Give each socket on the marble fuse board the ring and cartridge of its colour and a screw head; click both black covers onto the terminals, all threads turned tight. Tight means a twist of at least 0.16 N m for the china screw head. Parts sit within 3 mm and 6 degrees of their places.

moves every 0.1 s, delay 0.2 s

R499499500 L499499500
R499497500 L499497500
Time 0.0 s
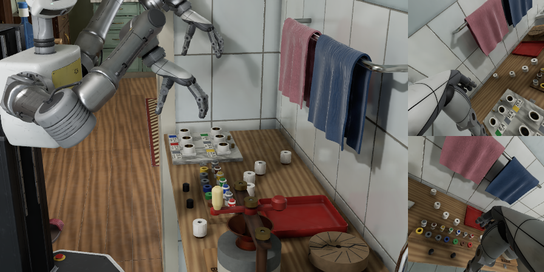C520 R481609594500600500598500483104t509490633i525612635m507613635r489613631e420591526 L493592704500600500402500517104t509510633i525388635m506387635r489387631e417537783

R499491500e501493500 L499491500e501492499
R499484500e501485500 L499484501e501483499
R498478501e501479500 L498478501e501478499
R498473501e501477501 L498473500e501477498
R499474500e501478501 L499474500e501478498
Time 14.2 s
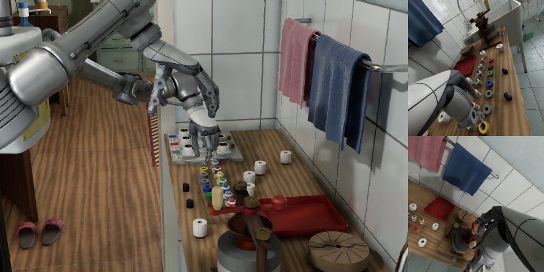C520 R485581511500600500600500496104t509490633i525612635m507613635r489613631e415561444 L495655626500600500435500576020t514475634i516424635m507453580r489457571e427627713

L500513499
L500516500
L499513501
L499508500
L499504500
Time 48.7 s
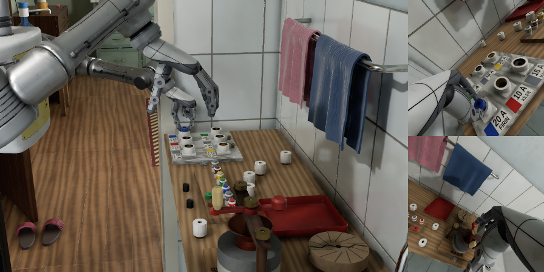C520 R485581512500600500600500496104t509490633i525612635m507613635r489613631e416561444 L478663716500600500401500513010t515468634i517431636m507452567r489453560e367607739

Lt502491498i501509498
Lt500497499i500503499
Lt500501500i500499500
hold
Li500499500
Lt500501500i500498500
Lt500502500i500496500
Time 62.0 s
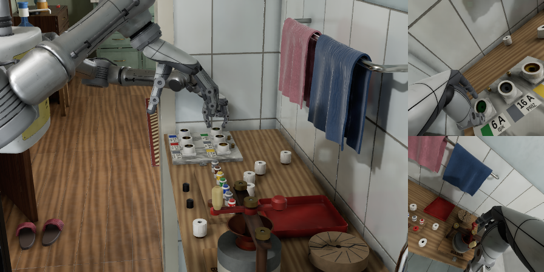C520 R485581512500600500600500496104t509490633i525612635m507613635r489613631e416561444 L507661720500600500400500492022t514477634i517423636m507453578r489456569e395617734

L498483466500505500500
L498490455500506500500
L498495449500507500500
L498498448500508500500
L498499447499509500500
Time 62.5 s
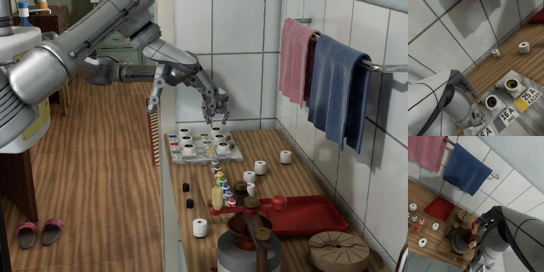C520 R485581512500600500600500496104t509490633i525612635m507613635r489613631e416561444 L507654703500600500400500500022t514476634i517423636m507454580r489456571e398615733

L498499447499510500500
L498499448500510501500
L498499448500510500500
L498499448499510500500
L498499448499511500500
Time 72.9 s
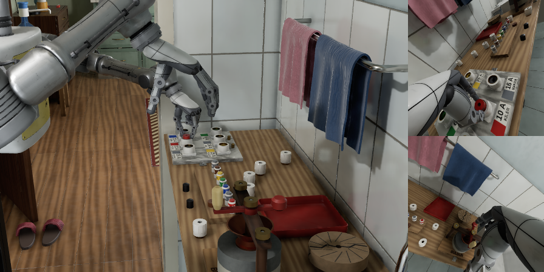C520 R485581512500600500600500496104t509490633i525612635m507613635r489613631e416561444 L481663696500600500413500549014t515472634i517431636m507452568r489454560e378603740

Lt499503500i499495500m499500506r500501506
Lt500499500m499500507r500501506
L499496499m500501506r500501505
L499487498t500499500m500500502r500501504
L502480493m500500502r500501502
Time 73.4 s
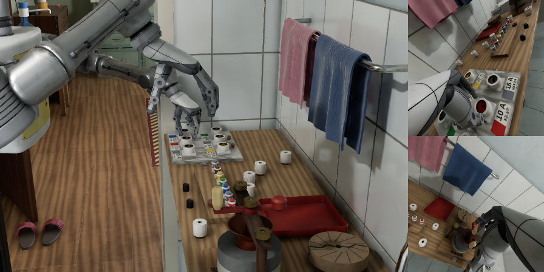C520 R485581512500600500600500496104t509490633i525612635m507613635r489613631e416561444 L481663696500600500413500549023t514477634i516422636m507452576r489455568e378603740

L506479483500501500500m500500502
L511483472500502500500
L515489461500503500500
L517494455500503500500
L518497453500504500500
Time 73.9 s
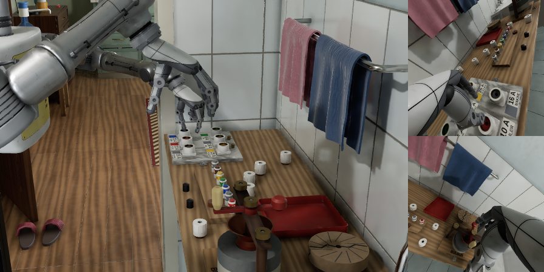C520 R485581512500600500600500496104t509490633i525612635m507613635r489613631e416561444 L485654687500600500414500550022t514476634i516422636m507453580r489457571e383602740

L518498453499504500500
L518498453499503499500
L517499454500503499500
L517500454500504499500
L517500455500504500500
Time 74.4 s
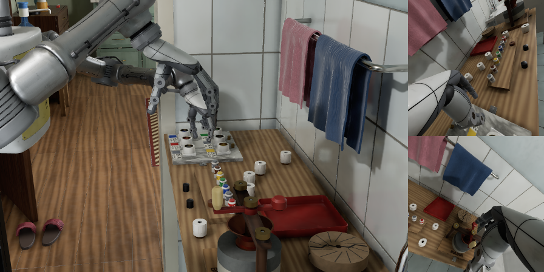C520 R485581512500600500600500496104t509490633i525612635m507613635r489613631e416561444 L495653661500600500417500556022t514476634i516422636m507453580r489457571e405615731

L516502459499503500500
L513505466499502499500
L508508477
L504509487
L501508494
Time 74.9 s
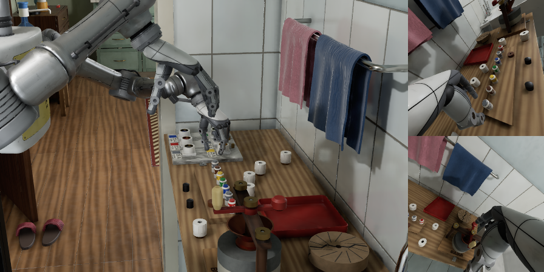C520 R485581511500600500600500496104t509490633i525612635m507613635r489613631e416560444 L504655639500600500420500560022t514476634i516422636m507453580r489457571e423624717

L499507499
L499504501
hold
hold
hold
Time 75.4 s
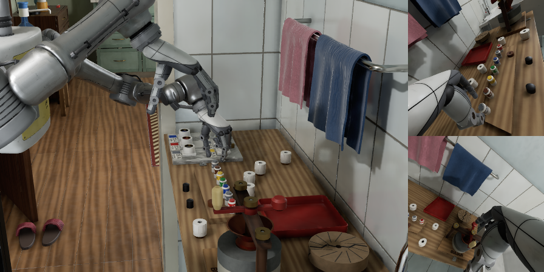C520 R485581511500600500600500496104t509490633i525612635m507613635r489613631e415560444 L505659637500600500420500560022t514476634i516422636m507453580r489457571e425627714

hold
L499499501
hold
L499499501
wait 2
L499505500t500499500i500502500
L499511500t501496500i500506500
L499513500t501495500i500506500
L499511501t501496500i500506500
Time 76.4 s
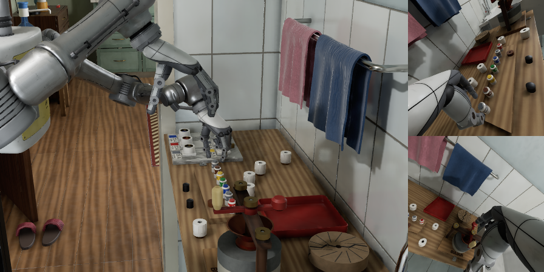C520 R485581511500600500600500496104t509490633i525612635m507613635r489613631e415560444 L505662637500600500420500560020t514475634i516424636m507453580r489457571e424629714

L499508501t500496500i500506500
L499504500t500497500i500506500
L499501500t501496500i501507500
Lt501496500i501507500
Lt500498500i501505499
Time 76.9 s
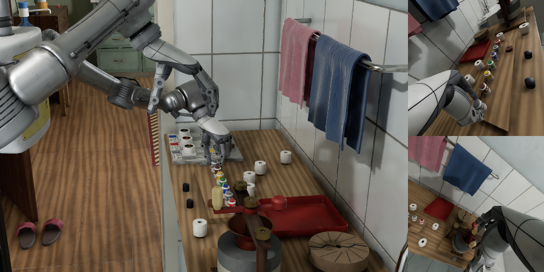C520 R485581511500600500600500496104t509490633i525612635m507613635r489613631e415560444 L505666637500600500420500560010t515469634i516433636m507453580r489457571e423630713

Lt501490497i502511496m500500498r500500498
Lt502482495i503517493m500500496r500500497
Lt502479493i503519492r500500497
L499498500t502478493i503520492m500500497r500500497
L499493500t502479493m500500497r500500497
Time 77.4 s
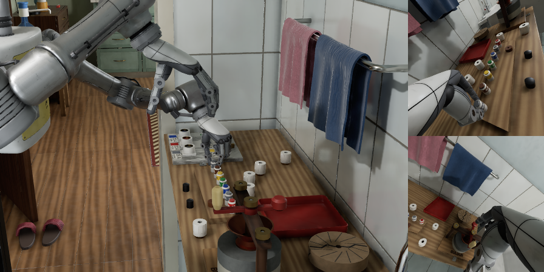C520 R485581511500600500600500496104t509490633i525612635m507613635r489613631e415560444 L505666637500600500420500560008t515468634i518437635m507453577r489457569e422630713

L499486500t502479494m500500497r500500497
L499477500t502480494m500500497r500499497
L499470501t502479494m500500497r500499497
L497468504t502479493m500500497r500499497
L495471509t502479493m500500497
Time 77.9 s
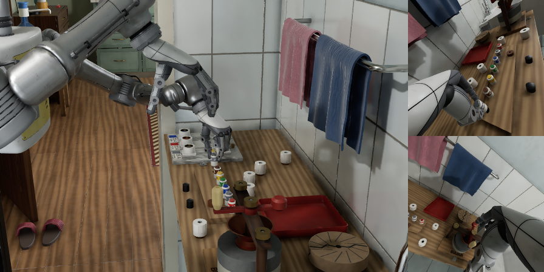C520 R485581511500600500600500496104t509490633i525612635m507613635r489613631e415560444 L505658637500600500420500560007t515468634i517437635m507452573r489456564e424628714

L488477522t502479494m500500497r500499498
L480484534t502480494m500499498
L476491542t502482495i503518494m500499498r500498499e466483528
L474496545t502479493i503519493
L474500546t503479493
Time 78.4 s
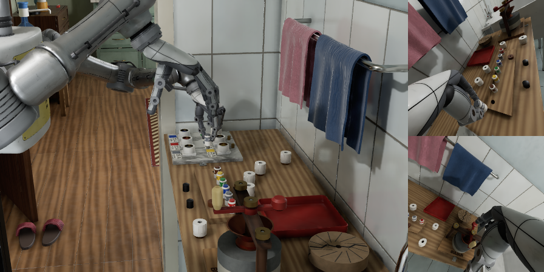C520 R485581511500600500600500497104t509490633i525612635m507613635r489613631e415560444 L499646648501600500420501560008t515468634i517437635m507452568r489454560e420618723

L475503545t503479493i503520492
L477508539t503479493
L481513531t502483495i503517494
L488518520t502489497i502511496
L495519509t501491498i501509497
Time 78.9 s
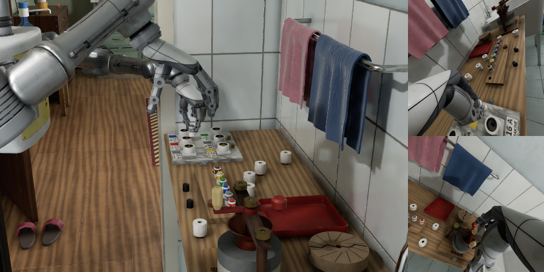C520 R485581512500600500600500496104t509490633i525612635m507613635r489613631e415561444 L486648672501600500420501560008t516468634i517436636m507451567r489453560e396607737

L498515503
L499510500
hold
L499500500
hold
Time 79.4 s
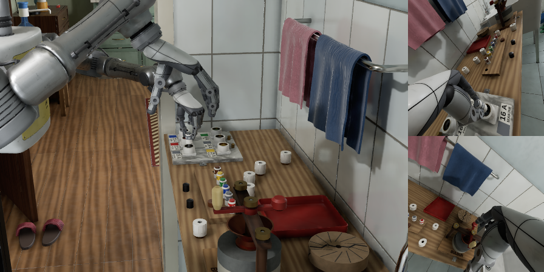C520 R485581512500600500600500496104t509490633i525612635m507613635r489613631e416561444 L484657676500600500420500560009t515468634i517436636m507451567r489453560e389608738

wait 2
L499501500
L499503500
L499505500
L499505499
L499504499
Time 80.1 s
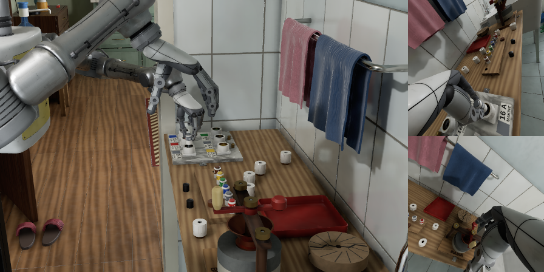C520 R485581512500600500600500496104t509490633i525612635m507613635r489613631e416561444 L484657676500600500420500560009t515468634i517436636m507451567r489453560e389608738

L499504500
L499504500
L499504500
hold
hold
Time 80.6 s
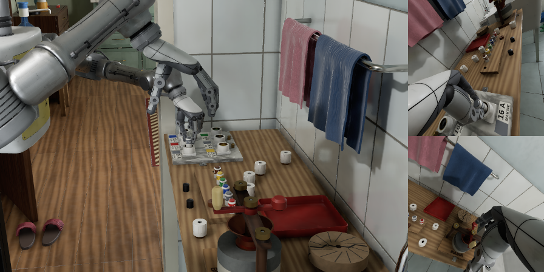C520 R485581512500600500600500496104t509490633i525612635m507613635r489613631e416561444 L484660676500600500420500560009t515468634i517436636m507451567r489453560e389610737

Lt502488497i502511497
Lt501492498i501507498
Lt500499500i500501500
L498499500t500501500i500499500
Lt500501500
L499500500t500501500i500499500
Lt500501500
Lt499504500i499496500
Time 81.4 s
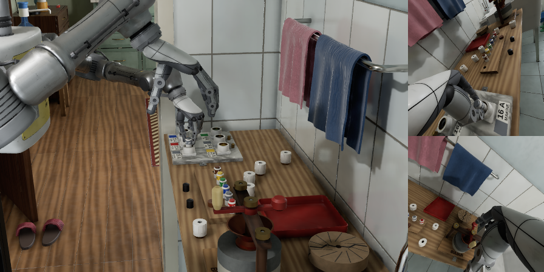C520 R485581512500600500600500496104t509490633i525612635m507613635r489613631e416561444 L483661676500600500420500560011t515470634i517434636m507451567r489453560e389610737

Lt499506500i499492500m500500502r500502504
Lt499504500m500502508r500501505
Lt500501500m500501506r500501506
L499497500t500497500i500500499m499501508r500501506
L499489500t500501500i500498499
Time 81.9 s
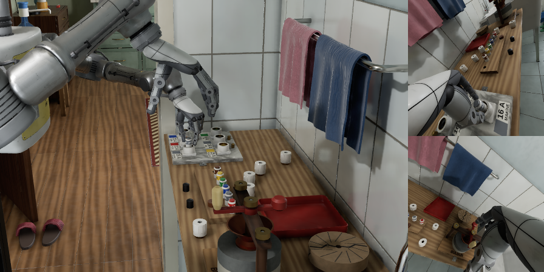C520 R485581512500600500600500496104t509490633i525612635m507613635r489613631e416561444 L484661676500600500420500560019t514475634i516426636m507453573r489454564e389611737

L499481499i500497500m500500505r500501504
L500480496500501500500i500497500r500501502
L503483491
L508487480500501500500
L512491468
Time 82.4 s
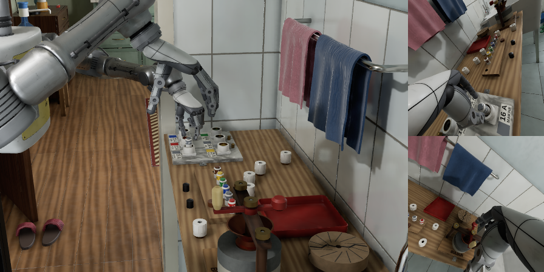C520 R485581512500600500600500496104t509490633i525612635m507613635r489613631e416561444 L484655675500600500420500561022t514476634i516423636m507453579r489456571e390607738

L516495460500502500500
L518497455500503500500
L518498453e543526472
L517499453500502499500e541525469
L517499454500503499500
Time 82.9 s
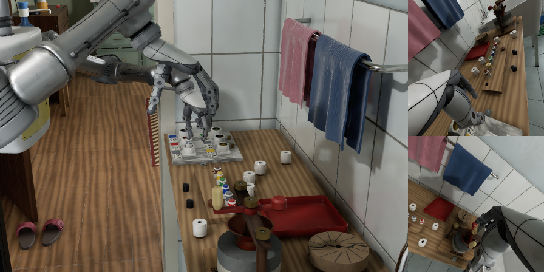C520 R485581512500600500600500496104t509490633i525612635m507613635r489613631e416561444 L491651657499600500422500563022t514476634i516422635m507453580r489456571e407614731

L518499454500503500500
L518499454499503500500
L517500455499502499500
L516504459500502499500
L513509465
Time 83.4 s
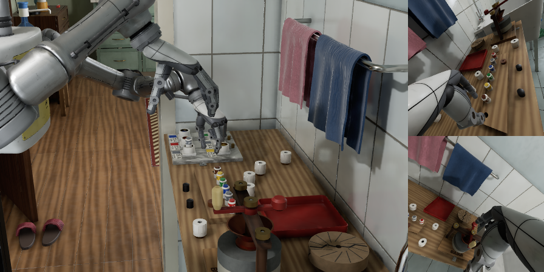C520 R485581511500600500600500496104t509490633i525612635m507613635r489613631e416561444 L502651631499600500426499567022t514476634i516422635m507453580r489456571e429624713

L508513477499501499500
L504515488
L501512496
L499509500
L499504501
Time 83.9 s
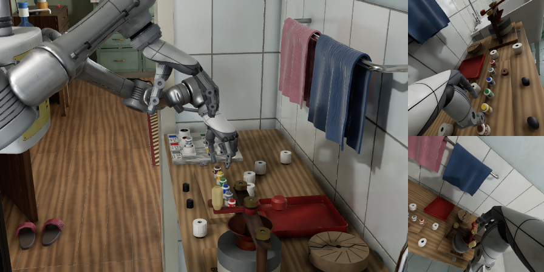C520 R485581511500600500600500496104t509490633i525612635m507613635r489613631e415560444 L508656615500600500427500569022t514476634i516422635m507453580r489456571e438630700

hold
hold
hold
L499505501t501495500i500503500
L499511502t501494500i500505500
L499513502t501494500i500505500
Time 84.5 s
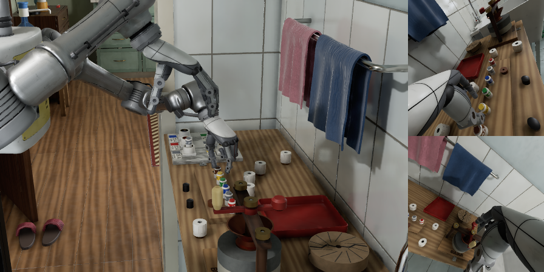C520 R485581511500600500600500496104t509490633i525612635m507613635r489613631e415561444 L509659615500600500427500569022t514476634i516422635m507453580r489456571e437631699

L499512501t501495500i500505500
L499508500t501496500i500505500
L499504500t501496500i500505500
Lt501496500i501505500
Lt500498500i500506500
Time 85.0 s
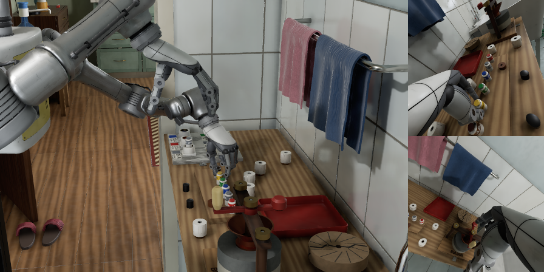C520 R485581511500600500600500496104t509490633i525612635m507613635r489613631e415561444 L509665615500600500427500569010t516468634i516429636m507453580r489456571e435634699

Lt501494498i501507498
Lt501487496i502512496m500500497r500500497
Lt502481494i503516494
Lt502482494i503516494m500500496r500500497
Lt502481494i503518494m500500497r500500497
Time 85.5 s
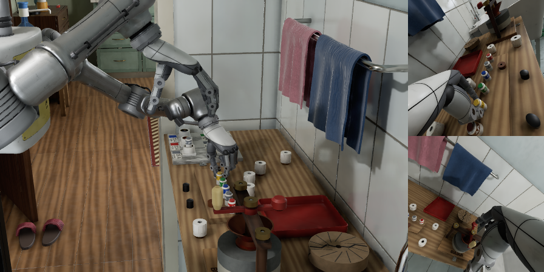C520 R485581511500600500600500496104t509490633i525612635m507613635r489613631e415561444 L509666615500600500427500569006t516466634i517433635m507453578r489456569e435634699

L499494501t502480494m500500497r500500497
L499486501t502480493i502519493m500500497r500500497
L499476502t502481493m500500497r500499497
L500468505500498500500t502481493m500500497r500499497
L501466516501496500500t502481494m500500497r500499497
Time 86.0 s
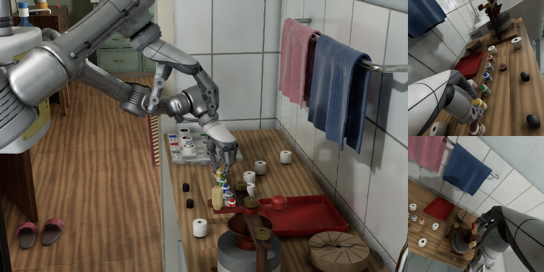C520 R485581511500600500600500496104t509490633i525612635m507613635r489613631e415561444 L508662615500600500427500569005t516464634i517433635m507453573r489456564e436633699

L501469528500496500500t502481494m500500497r500499498
L501479540500495500500t502481494m500499497
L502488550500493501500t502480493r500498499
L503494554500492501500t502480493
L503497554500492500500t502481493
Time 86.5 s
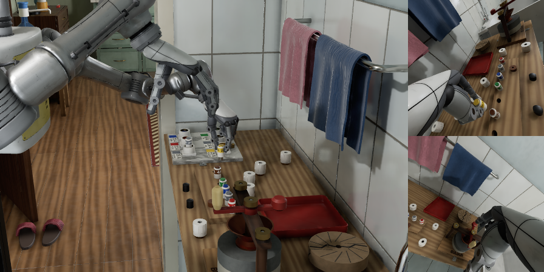C520 R485581511500600500600500496104t509490633i525612635m507613635r489613631e415561444 L509647629500600500422500562006t516465634i517433635m507452568r489454561e436624707

L503499553500493500500t502481494
L503500554500493500500t502481494
L503500554501492500500t502481494
L502502553501493500500t502481493
L502506548500494500500t502481493
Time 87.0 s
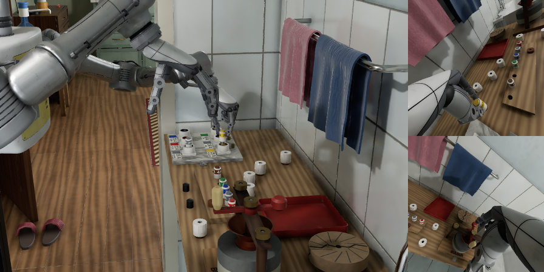C520 R485581511500600500600500496104t509490633i525612635m507613635r489613631e415561444 L512647659500600500414500550006t516465634i517433635m507452568r489453560e422617722

L502511540500495500500t502481493
L501515526501497500500t502481494
L500517512501498499500t502481494
L499515504t502481494
L499510500t502481494
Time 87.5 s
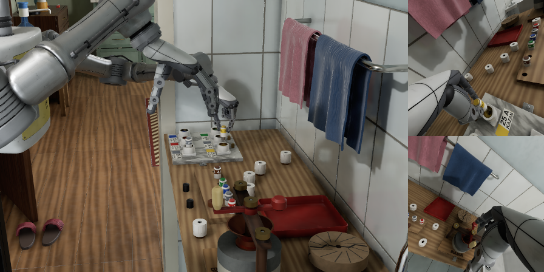C520 R485581512500600500600500496104t509490633i525612635m507613635r489613631e415561444 L513652680500600500410500543006t516465634i517433635m507452568r489453560e412614729

L499505499t502481494
Lt502481494
Lt502481494
Lt502481493
Lt502481493
Lt502481494
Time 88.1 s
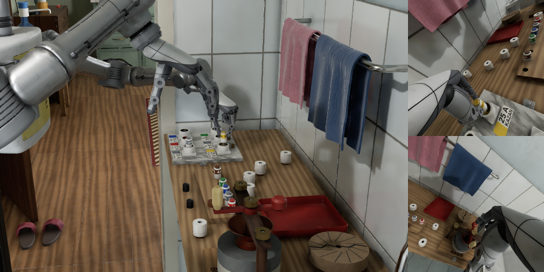C520 R485581512500600500600500496104t509490633i525612635m507613635r489613631e415561444 L513657680500600500409500542006t516465634i517433635m507452568r489453560e411616728

Lt501481494i503520493
L499499499t501481494
Lt502481494
Lt502480493
Lt502480493
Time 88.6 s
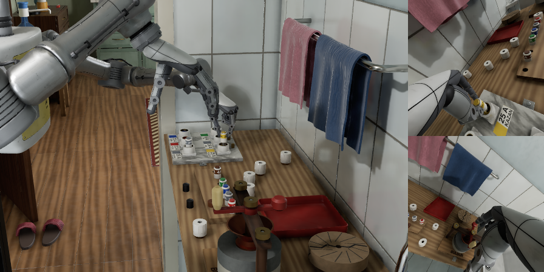C520 R485581512500600500600500496104t509490633i525612635m507613635r489613631e415561444 L513657680500600500409500542006t516465634i517433635m507452568r489453560e411617728

Lt501480493
Lt501480494
L498499500t501481494
L498500500t501481494
L499502500t501480493
L499503500t501480493
L499504500t501480493
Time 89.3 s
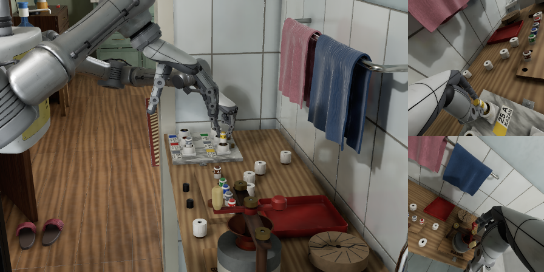C520 R485581512500600500600500496104t509490633i525612635m507613635r489613631e415561444 L513657680500600500409500542006t516465634i517433635m507452568r489453560e411617728

L499504500t501481493
L499504500t501481493
L499504500t501481494
L499504500t501481494
L499503500t501481494
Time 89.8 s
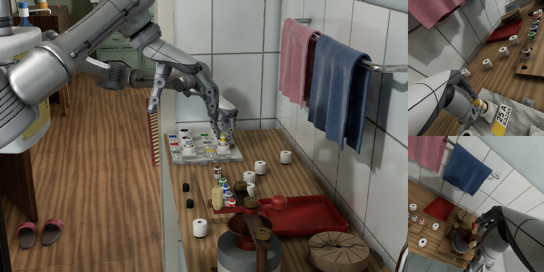C520 R485581512500600500600500496104t509490633i525612635m507613635r489613631e415561444 L513660680500600500409500542006t516465634i517433635m507452568r489453560e410618728

Lt501480494
Lt501480493
Lt501480493
Lt501480493
L499500500t501490497i502510497
Lt500501500i500501500
L499499500i500499500
hold
Lt500500499i500499500
Lt500501500
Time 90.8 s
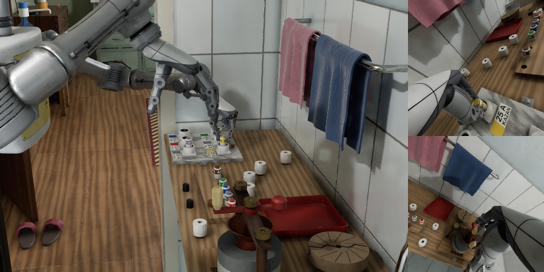C520 R485581511500600500600500496104t509490633i525612635m507613635r489613631e416561444 L513661680500600500409500542009t516467634i516432636m507452568r489453560e410619728

Lt499505500i500495500m500500501
Lt499507500i500493499m500500502r500502505
Lt499505500i500495500m500501508
Li500499500m499501509r500501506
L499493500t500502500i500499500m499501508r500501506
L499483500t500503500i500497500
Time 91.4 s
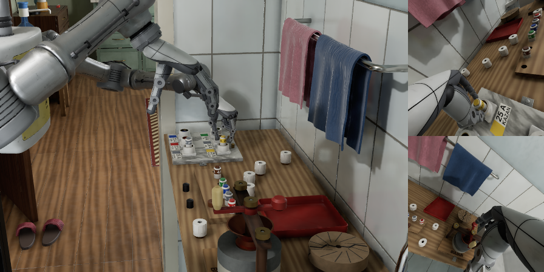C520 R485581512500600500600500496104t509490633i525612635m507613635r489613631e415561444 L513661680500600500409500542018t515473634i516425635m507452571r489455564e410619728

L499479497m500500502r500501503
L499481490500501500500m500499501
L499485479500502500500
L499490464500504500500m500500501r500500501
L499495453500505501500
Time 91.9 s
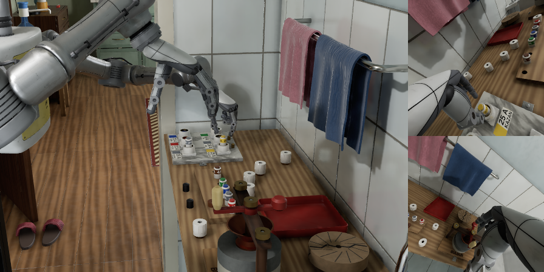C520 R485581512500600500600500496104t509490633i525612635m507613635r489613631e415561444 L513653679500600500409500542022t514476634i517422635m507453579r489456571e412615728

L499497447500506500500
L498498445500507500500
L498498445499507500500
L499499446499508500500
L499499446500508500500
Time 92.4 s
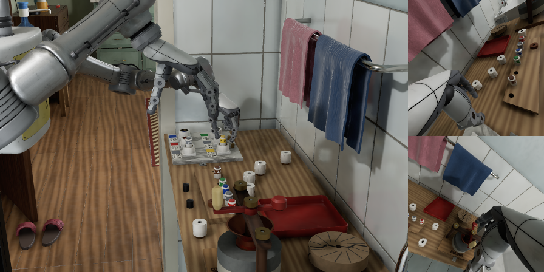C520 R485581511500600500600500496104t509490633i525612635m507613635r489613631e416561444 L513651653500600501414499551022t514476634i517422635m507453580r489456571e423620720

L499499446500508500500
L498499446499508500500
L498499446499507499500
L498499446500507499500
L498502448500507500500
